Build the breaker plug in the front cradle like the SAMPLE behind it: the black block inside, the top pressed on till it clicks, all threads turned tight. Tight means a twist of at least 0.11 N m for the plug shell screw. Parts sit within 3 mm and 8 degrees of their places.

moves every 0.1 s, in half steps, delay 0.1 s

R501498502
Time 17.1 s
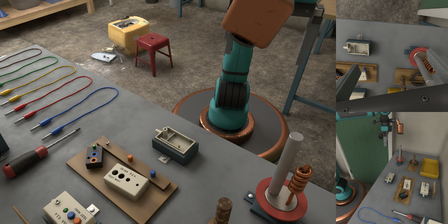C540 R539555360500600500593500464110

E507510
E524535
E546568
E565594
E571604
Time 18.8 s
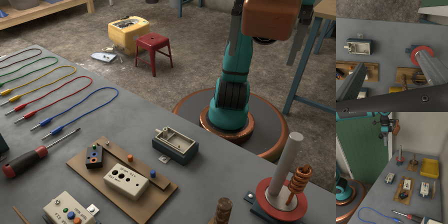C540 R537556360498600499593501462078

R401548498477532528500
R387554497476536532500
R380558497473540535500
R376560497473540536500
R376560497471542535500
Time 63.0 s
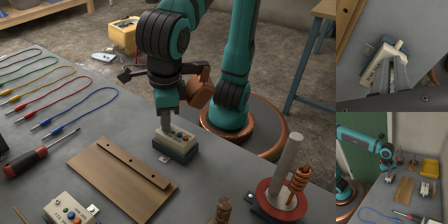C540 R494607370500600500497500600008

R500498500498652500500
R501498502498654501500
R501498502500654500500
R501498501499654499500
R502498501498654499500
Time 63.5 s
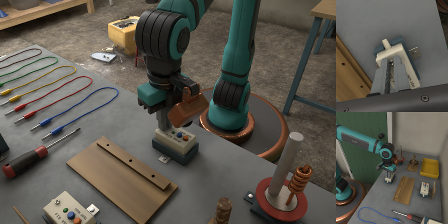C540 R494607370500600500584500554008

R502498501499654502500
R500498502500654502500
R500498502500652500500
R501498502500652500500
R501498502500652500500
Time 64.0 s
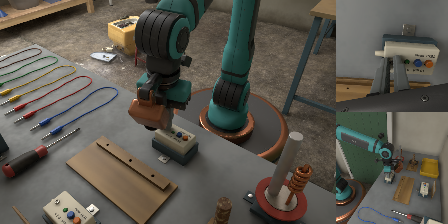C540 R494607370500600500589500454008

R501498502500654500500
R502498501500654500500
R501498503500654500500
R501498502500654500500
R502498502500654500500
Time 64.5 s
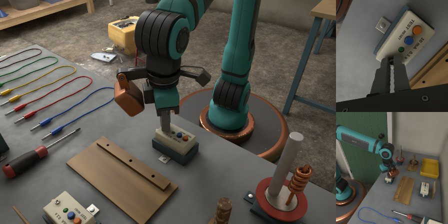C540 R494607370500600500506500400008

R502498502502654500500
R503498501502654499500
R501498502502652499500
R501498501500652500500
R502498501500646500500
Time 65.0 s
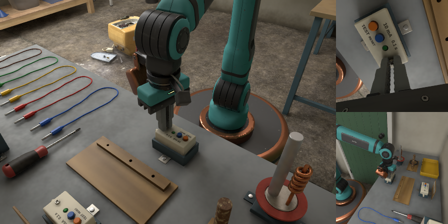C540 R494607370500600500417500444008

R502498501500608500500
hold
R502498502
R502498502500508500500
hold
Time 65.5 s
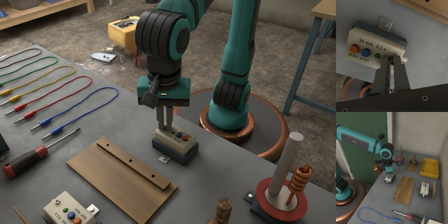C540 R494608370500600500400500508008

hold
hold
R502496502500454500505
R502496502500408500500
R500496502500368500500
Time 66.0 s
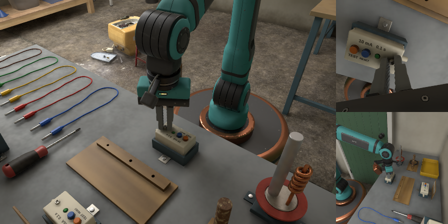C540 R494608370500600500400500506013

R500498500500354500500
R500498500500348500500
R502498501500348500500
R502498501500346500500
R501498502500346500500
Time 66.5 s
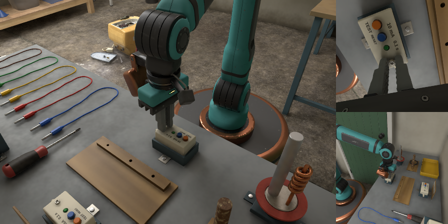C540 R494607370500600500437500423013

R501498502500346500500
R501498502498346501500
R502498502498348500500
R502496502498348500500
R501496503500346500500
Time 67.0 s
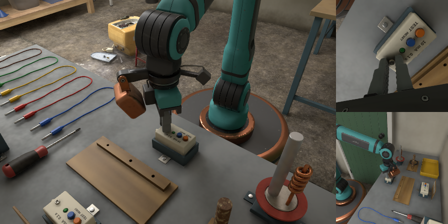C540 R494607370500600500535500406013

R502496501500346500500
R501498501500346500500
R501498502500346500500
R501498502500346500500
R500498502500346500500
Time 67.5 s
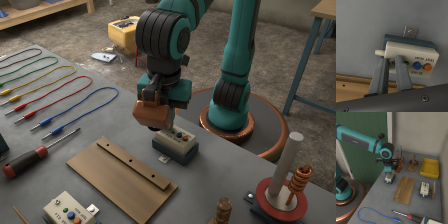C540 R494607370500600500598500482013

R500498500500348500500
R500498500500348500500
R502498501500346500500
R502498501500346500500
R501498502500346500500
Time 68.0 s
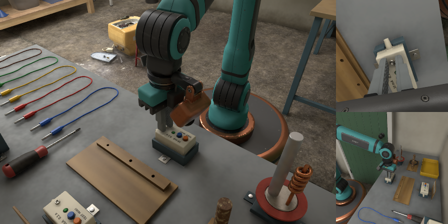C540 R494607370499600500565500576013

R501498502500346500500
R501498502502346499500
R500498502502354500500
R502498502500394500500
R502498501500446500495
